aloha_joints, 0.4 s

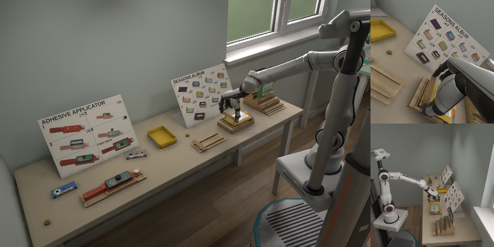R joints -37 -4 124 -36 30 34, 496 302 93, 2 2 -100, 96 30 2, 69, tips 22 6 177, 22 129 178, 9 64 89, -15 60 80, -31 59 72. Torso joints 378. Base. Camera -716 944 924, 80 -25 -54, -32 -95 -4
[-0.653, -0.065, 2.160, -0.622, 0.527, 0.599, 0.51, 0.022, 0.006, 0.177, 0.022, 0.129, 0.178, 0.009, 0.064, 0.089, -0.015, 0.060, 0.080, -0.031, 0.059, 0.072, 0.378, 0.000, 0.000, 0.000]

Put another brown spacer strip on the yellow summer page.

[-0.614, -0.069, 2.162, -0.584, 0.520, 0.533, 0.39, 0.021, 0.013, 0.177, 0.021, 0.122, 0.179, 0.009, 0.064, 0.089, -0.015, 0.061, 0.080, -0.031, 0.059, 0.072, 0.378, 0.000, 0.000, 0.000]
